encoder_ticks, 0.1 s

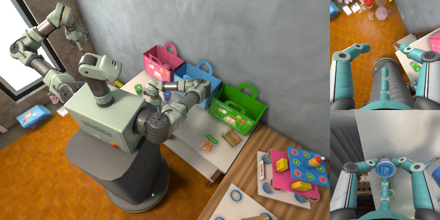R joints 78 17 -106 120 -139 96 -58, 343 -29 26, 0 0 -100, 71 -71 0, 30, tips 0 -23 146, 20 11 146, -21 12 146. L joints 141 80 -107 118 -140 142 -35, 371 471 373, 25 19 -95, 94 -27 19, 71, tips 0 44 146, 38 -22 147, -38 -22 146. Torso joints 322. Base. Camera -254 -392 1033, 51 25 -82, 43 -90 0
2937,2247,845,3415,469,3135,1393,30,0,-23,146,20,11,146,-21,12,146,3649,2954,831,3389,454,3666,1651,71,0,44,146,38,-22,147,-38,-22,146,322,0,0,2048

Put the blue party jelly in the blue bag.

2988,2261,884,3428,527,3162,1383,16,0,-20,145,16,9,144,-17,9,144,3649,2954,831,3389,453,3666,1650,71,0,44,147,38,-22,147,-38,-21,146,322,0,0,2048
